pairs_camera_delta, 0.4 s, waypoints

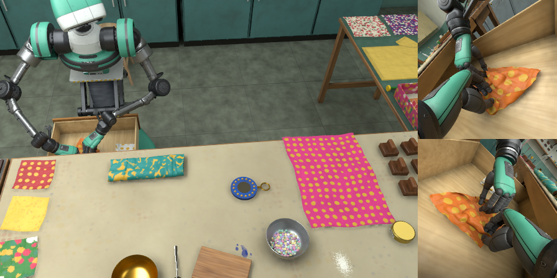R -682 110 1966, 4 66 75, 99 -11 4, 0, tips 16 39 123, 20 55 125, 4 52 125, -13 48 122, -28 50 110. L -609 68 2000, -13 72 68, 75 -38 54, 13, tips 15 -33 124, 21 -61 125, 4 -61 126, -13 -61 122, -28 -63 109. Base. Camera 2270, 1 -66 -75

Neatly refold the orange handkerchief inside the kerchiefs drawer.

R: position x=-1 y=+2 z=+3 rotation rx=+0.1 ry=-0.1 rz=+0.1 grip=+4 thumb thumb_x=-1 thumb_y=-3 thumb_z=+1 index index_x=+0 index_y=+0 index_z=+0 middle middle_x=+0 middle_y=+1 middle_z=+0 ring ring_x=+0 ring_y=+1 ring_z=+0 little little_x=+0 little_y=+0 little_z=+0 | L: position x=+2 y=-4 z=+5 rotation rx=+0.7 ry=+0.8 rz=-0.7 grip=-1 thumb thumb_x=+0 thumb_y=+0 thumb_z=+0 index index_x=+1 index_y=+0 index_z=+0 middle middle_x=+0 middle_y=-1 middle_z=+0 ring ring_x=+0 ring_y=+0 ring_z=+0 little little_x=+0 little_y=+0 little_z=+0 | base forward=+0 left=+0 turn_left=+0.0
